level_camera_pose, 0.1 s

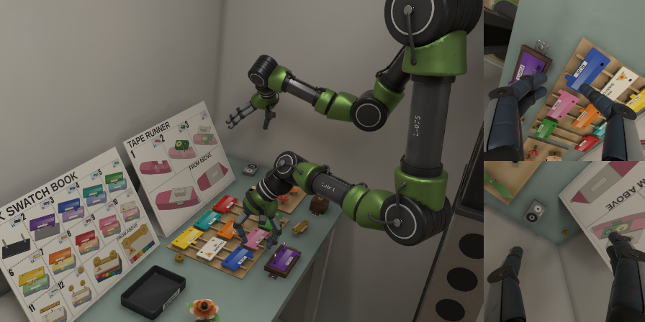R 83 643 1518, -37 90 23, -85 -22 -49, 126, tips 0 -75 146, 12 74 147, -12 74 147. L 112 776 1049, 2 100 -1, -100 2 6, 49, tips 0 32 145, 12 -34 146, -12 -34 146. Base. Camera 1675, 4 46 89, 100 -9 0
R521661630463590523415478451126t500500500i500500500m500500500 L528694512502600499400502506049t500500500i500500500m500500500 B500500500

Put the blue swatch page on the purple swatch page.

L519694512499600500410499544054t500504500i500499500m500499501
